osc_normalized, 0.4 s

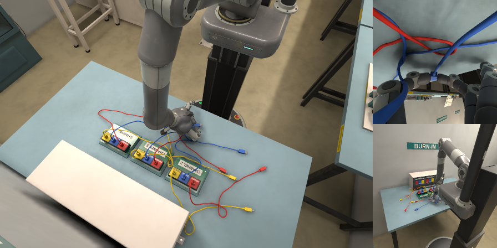R 352 -5 26, -50 38 -78, -69 -72 9, 12, tips 0 -21 158, 30 110 168, 0 14 160, -30 109 169. Base. Camera 778 136 839, -44 -20 -87, -43 90 1

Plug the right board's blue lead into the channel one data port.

[-0.099, -0.138, 0.227, -0.001, 0.000, -0.055, 1.00, 0.000, 0.025, -0.012, 0.000, -0.050, 0.033, 0.000, -0.038, -0.025, 0.000, -0.067, 0.039, 0.000, 0.000, 0.000]
